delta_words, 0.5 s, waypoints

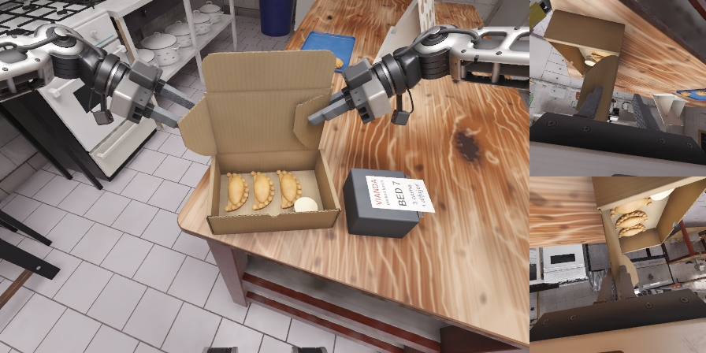R 97 302 389, -82 57 -1, 1 0 -100, 9. L -145 302 390, 82 58 0, 1 0 100, 52. Base. Head 0 52. Camera 473, 0 78 62, 100 0 0

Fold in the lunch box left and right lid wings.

R left 2 away 1 cw 1 close 5 L right 46 near 17 tipaway 0 open 1 B500500500 E500499
